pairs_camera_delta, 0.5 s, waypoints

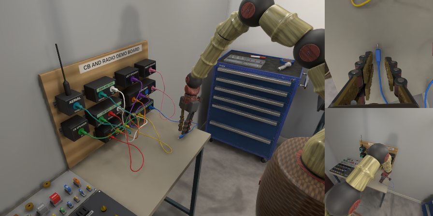R 112 114 1149, -16 91 39, -65 -39 65, 23. Camera 743, 1 -86 -52

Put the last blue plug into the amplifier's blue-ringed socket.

position x=+0 y=+25 z=+14 rotation rx=+0.3 ry=+0.5 rz=+0.2
